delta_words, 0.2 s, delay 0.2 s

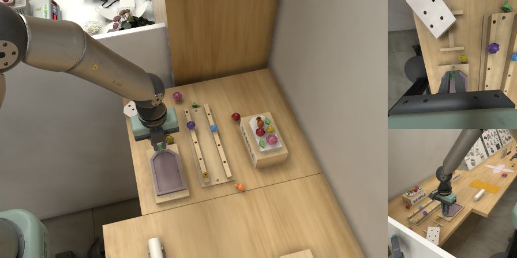R -121 835 534, 1 100 0, 97 -1 24, 11. Camera 1684, -3 82 57, 100 4 0

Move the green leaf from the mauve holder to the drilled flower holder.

R right 45 up 23 away 10 ccw 20 close 11
